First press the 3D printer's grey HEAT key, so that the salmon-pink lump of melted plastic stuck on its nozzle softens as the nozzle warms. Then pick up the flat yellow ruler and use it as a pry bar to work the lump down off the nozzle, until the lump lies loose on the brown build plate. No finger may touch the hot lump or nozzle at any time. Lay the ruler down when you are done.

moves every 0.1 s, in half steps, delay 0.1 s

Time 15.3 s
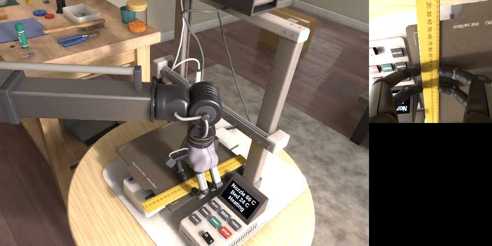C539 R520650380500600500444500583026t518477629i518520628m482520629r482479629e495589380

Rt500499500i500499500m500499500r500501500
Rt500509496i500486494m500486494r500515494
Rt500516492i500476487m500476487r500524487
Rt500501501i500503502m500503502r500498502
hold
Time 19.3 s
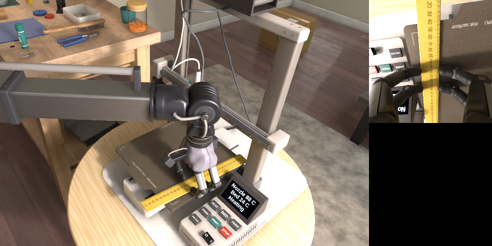C539 R520651381500600500444500583028t518478630i518522629m482522629r482478630e495589380

Ri500492497m500492497
Rt500505498i500491497m500491497r500509496
Ri500490496m500490496r500510496
R500498500t500506498r500511496
R500496500r500510496
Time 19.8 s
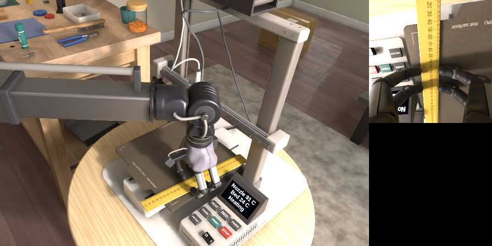C539 R520651381500600500444500583028t518478630i518522629m482522630r482478630e495589380

Rt500505498i500491497m500491497
R500498500t500504498i500492497m500492497r500509496
Ri500493497m500493497r500508496
Rt500503498i500494497m500494497r500507497
Ri500495498m500495498r500506498
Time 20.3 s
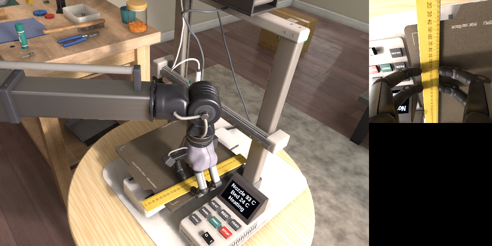C539 R520650381500600500444500583028t518478630i518522630m482522630r482478630e495589380

R494500503500504500500t500502499r500505498
R469500517500514500500i500496498m500496498
R440498533500526500500
R424498542500534500500
R423500543500536500500
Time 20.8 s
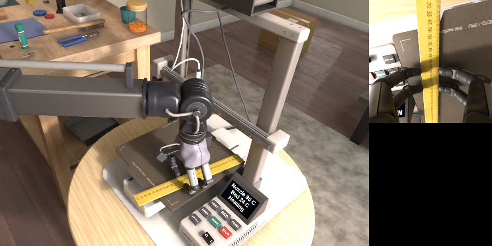C539 R514650384500600500452500588028t518477630i518522630m482522630r482478630e489589383

R429502540500536500500
R434500538501536501500
R439500537501536501500
R446500530500536500500
R455500525500538500500
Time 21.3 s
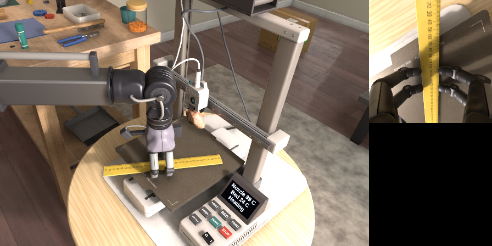C539 R496650395500600500483500598028t518477630i518522630m482522630r482478630e471589392

R462500524501538501500
R468500521501536501500
R474500519500536500500
R477500516500538500500
R478500515500538500500
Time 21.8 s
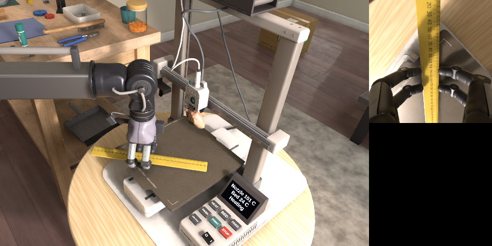C539 R486650400500600500516500599028t518477630i518522630m482522630r482478630e461589397

R478500515500536500500
R478500517500536500500
R478500517500536500500
R477500516500538500500
R477500513500536500500
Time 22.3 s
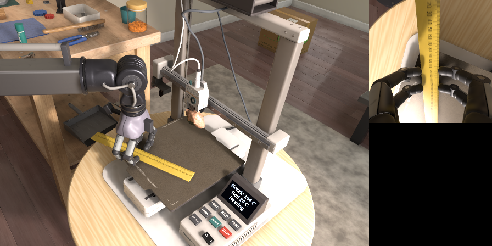C539 R480650405500600500548500588028t518477630i518522630m482522630r482478630e455589401

R478500515501536501500
R479500516501536501500
R481500515500536500500
R487500509500522500500
R494500503500508500500
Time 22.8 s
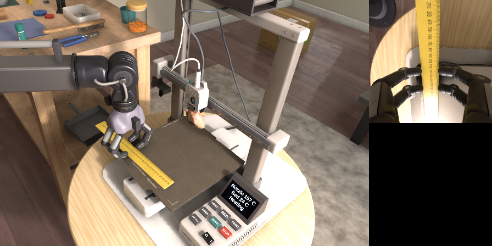C539 R475650408500600500574500567028t518477630i518522630m482522630r482478630e450589404

Rr500506497
hold
Ri500497499m500497499r500504498
Rt500501500i500499500m500499500r500501500
Rt500499500i500501500m500501500r500499500
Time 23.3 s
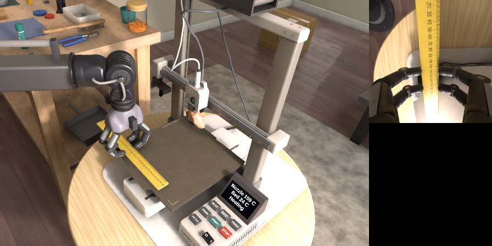C539 R474650409500600500577500564028t518477630i518522630m482522630r482478630e449589404

Rt500498500r500498500
Rt500497500i500503500m500503500r500497500
Rt500497500i500503500m500503500r500497500
hold
Ri500502500m500502500
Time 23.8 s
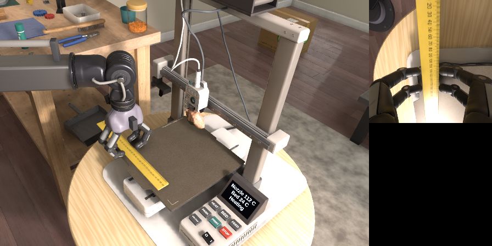C539 R474650409500600500576500564033t518475630i518524630m482524630r482476630e449589404

Rt500499501i500503501m500503501r500498501
Rt500495501i500506501m500506501r500494501
Rr500495500
Rm500504500
hold
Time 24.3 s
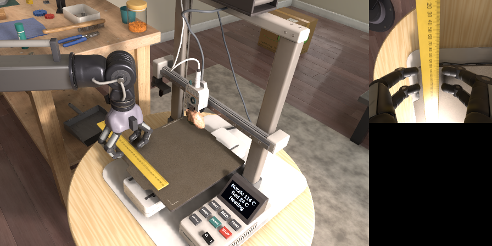C539 R474650409500600500576500564042t518470631i518529631m482529631r482471631e449589404

Rr500499500
R500500500501500499500
R493498495512500486500
R488494490524500473500
R485486489529500466500
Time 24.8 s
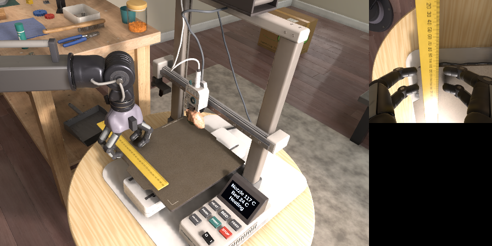C539 R474650409503600503576496564045t518469631i518531631m482531631r482469631e447589403

R490478492529500463500
R495472494530500465500
R493464493530500465500
R493456493530500465500
R493452495530504467500
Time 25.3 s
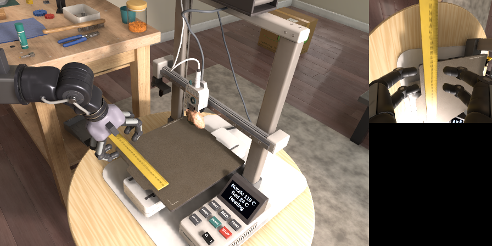C539 R472644407533590528569456558045t518469631i518531631m482531631r482469631e427589388

R494464500530520486500
R495480507532538506500
R497490511533546519500
R494492511536548522500
R494492508536546522500
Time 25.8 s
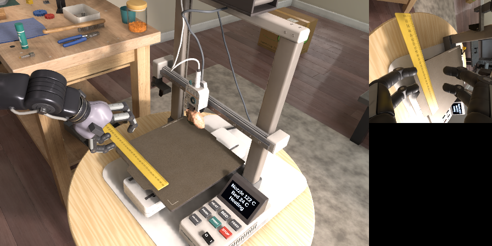C539 R471636408549577541575439526045t518469631i518531631m482531631r482469631e416589382

R495492510536548522500
R495492510536548522500
R495492510537546523500
R495492507537544523500
R495492507537544523500
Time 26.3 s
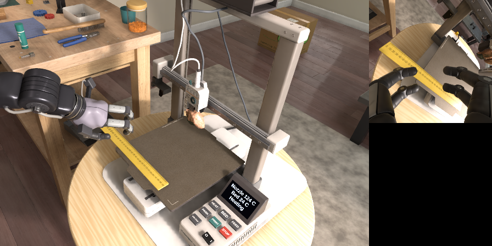C539 R470634411552573545585458469045t518469631i518531631m482531631r482469631e413589382

R494490508537544523500
R495490510537544523500
R494490508538544525500
R494492508538544525500
R495492507537542526500
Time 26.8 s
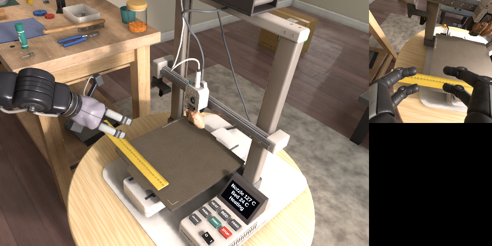C539 R469631413555569547573489432045t518469631i518531631m482531631r482469631e410589382

R497490508540542526500
R495490507540542526500
R494490508540542526500
R494490508540540526500
R494490508540540526500
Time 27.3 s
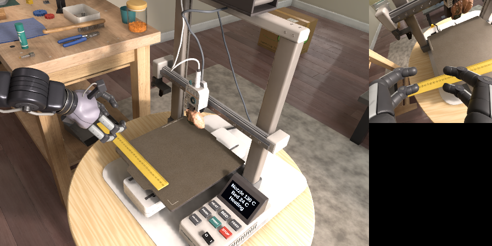C539 R467629415557565549541530414045t518469631i518531631m482531631r482469631e407589383

R494490505540540526500
R493490507541540527500
R494490505541538527500
R495490507541538527500
R495490507541538527500
